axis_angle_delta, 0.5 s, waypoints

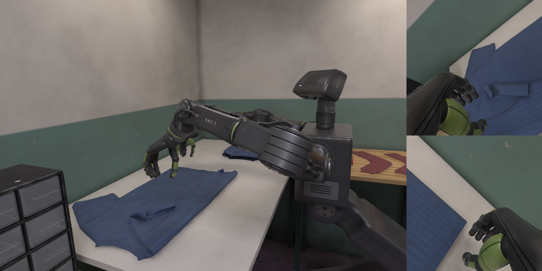R 693 -111 80, 0 0 -100, 98 18 0, 30, tips 15 24 125, 21 70 125, 4 69 126, -13 70 122, -27 72 109. L 446 420 185, 2 0 -100, -100 -8 -2, 39, tips 15 -20 124, 21 -74 125, 4 -74 125, -13 -75 122, -27 -77 109. Base. Camera -38 1051 461, 47 -86 -20, -88 -47 -4

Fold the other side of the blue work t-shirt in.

right position: 2.5 -0.7 0.0; rotation: 0.03 0.22 0.97 1.2; gripper: 3.0; thumb: 0.0 0.0 -0.1; index: 0.0 0.0 0.0; middle: 0.0 0.1 -0.1; ring: 0.0 0.0 0.0; little: 0.0 0.0 0.0
left position: -6.1 0.1 0.4; rotation: -0.07 1.00 0.04 1.1; gripper: 3.9; thumb: 0.0 0.0 0.0; index: 0.0 0.0 0.0; middle: 0.0 0.0 0.0; ring: 0.0 0.0 0.0; little: 0.0 0.0 0.0
base: 0.0 0.0 0.0
